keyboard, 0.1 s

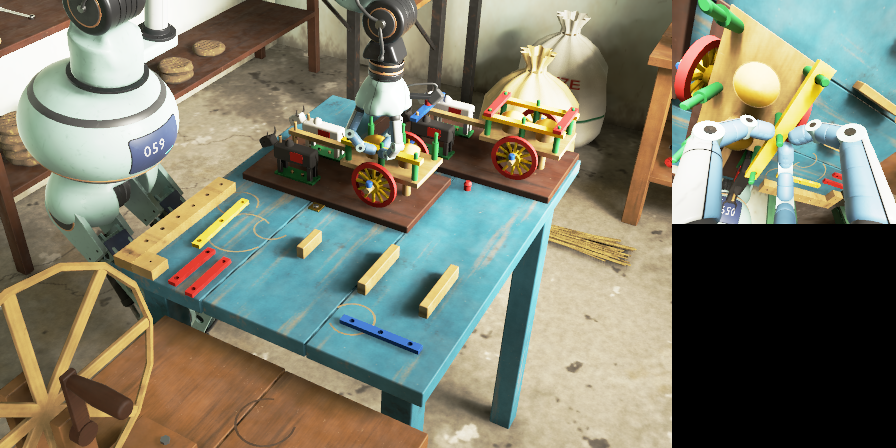R 73 732 1238, -5 100 -5, -51 -6 -86, 15, tips 0 -20 133, 10 8 131, -11 8 131. Base. Camera 849, 0 58 81, 100 1 0

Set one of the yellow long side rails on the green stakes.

> x15 thumb 0 -2 1 index 1 2 1 middle -1 1 0
